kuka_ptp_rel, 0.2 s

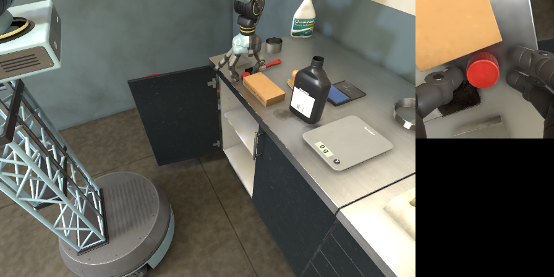R joints 12 65 19 84 -29 37 -137, 801 8 904, -3 1 -100, -92 38 3, 51, tips 0 -38 176, 30 36 178, 0 36 178, -30 122 160. Torso joints 725. Camera 336 -832 1505, 21 66 -72, 92 -38 -8

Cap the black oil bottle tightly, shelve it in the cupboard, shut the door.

GRIP(41.7)
SET_thumb({thumb_x 0.0, thumb_y 3.7, thumb_z 0.0})
SET_index({index_x 0.0, index_y -3.7, index_z 0.0})
SET_middle({middle_x 0.0, middle_y -3.7, middle_z 0.0})
